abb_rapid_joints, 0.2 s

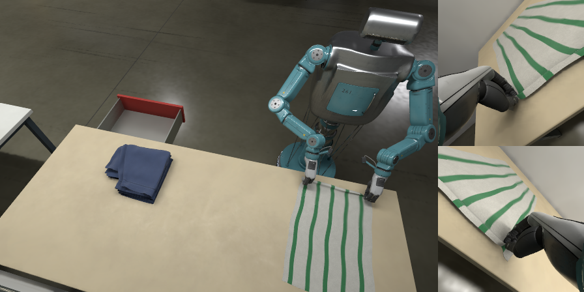R joints 43 28 -55 94 17 -71 52, 540 -147 835, 0 0 -100, 100 1 0, 0, tips 13 45 121, 21 52 124, 4 55 124. L joints 42 24 -52 90 15 -71 50, 553 142 836, 0 0 -100, -100 -1 0, 0, tips 15 -42 122, 19 -56 125, 4 -52 123. Torso joints 338. Base. Camera 1261 -431 1951, -58 -15 -80, -26 97 1
T_ROB_R: MoveAbsJ [43.1,28.1,-55.0,93.7,17.2,-70.7,52.2], vmax, fine, tool0;
T_ROB_R: g_MoveTo 0.0;
T_ROB_R: Set_thumb [13.1,45.1,121.1];
T_ROB_R: Set_index [21.0,52.2,124.4];
T_ROB_R: Set_middle [4.4,54.7,124.3];
T_ROB_L: MoveAbsJ [42.5,24.4,-51.8,90.3,15.1,-71.1,49.9], vmax, fine, tool0;
T_ROB_L: g_MoveTo 0.0;
T_ROB_L: Set_thumb [14.9,-42.4,122.4];
T_ROB_L: Set_index [18.8,-56.0,124.8];
T_ROB_L: Set_middle [3.6,-52.5,123.2];
Set_torso [337.8];
Set_base [0.0,0.0,0.0];

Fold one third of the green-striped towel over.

T_ROB_R: MoveAbsJ [43.5,28.4,-54.7,94.7,17.7,-71.8,52.0], vmax, fine, tool0;
T_ROB_R: Set_thumb [18.7,67.7,110.0];
T_ROB_R: Set_index [19.5,34.6,115.2];
T_ROB_R: Set_middle [4.3,45.5,120.1];
T_ROB_L: MoveAbsJ [42.9,24.7,-51.4,91.3,15.5,-72.4,49.6], vmax, fine, tool0;
T_ROB_L: Set_thumb [18.8,-67.6,109.9];
T_ROB_L: Set_index [19.6,-36.9,116.1];
T_ROB_L: Set_middle [4.7,-47.4,120.8];
